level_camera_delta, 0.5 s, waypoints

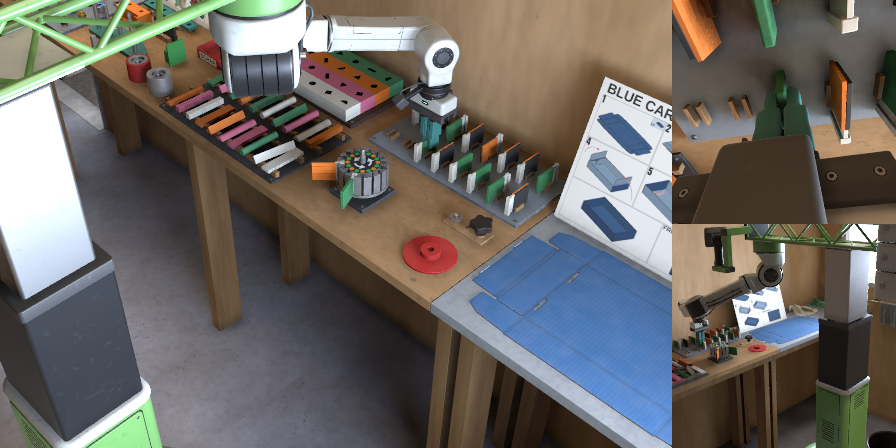R 193 1124 1576, 0 100 0, 69 0 -73, 7. Base. Camera 1161, -1 65 76, 100 1 0

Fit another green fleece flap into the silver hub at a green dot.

R484446492501494499493 B500500500
